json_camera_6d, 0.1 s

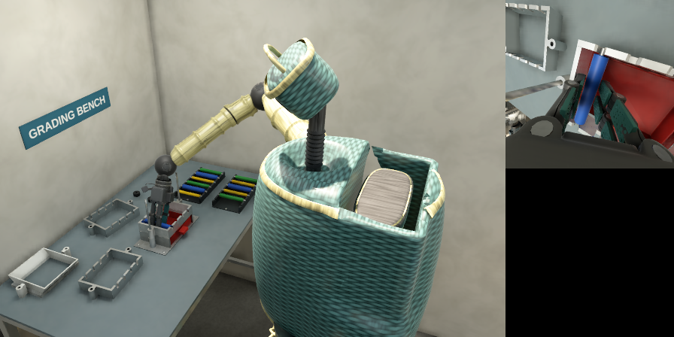R -378 215 1649, -15 98 11, 35 -5 94, 26. Base. Camera 1084, -1 -87 -50
{"arm": {"position": [-0.378, 0.215, 1.649], "rotation": [-0.925, -0.182, 0.333, 0.347, -0.051, 0.936], "gripper": 0.026}, "base": [0.000, 0.000, 0.000]}

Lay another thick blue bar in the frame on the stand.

{"arm": {"position": [-0.378, 0.211, 1.649], "rotation": [-0.925, -0.183, 0.333, 0.347, -0.052, 0.936], "gripper": 0.026}, "base": [0.000, 0.000, 0.000]}
